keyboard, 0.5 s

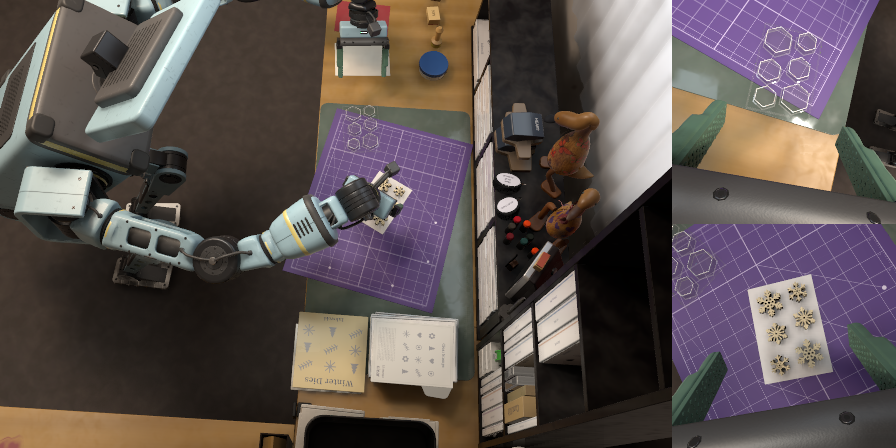R 135 1430 636, 28 86 43, 84 1 -55, 107. L 104 1431 972, 2 82 -57, -100 0 -3, 96. Camera 1550, 3 93 37, 100 -3 0

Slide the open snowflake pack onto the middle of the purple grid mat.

R> a3 r10 s5
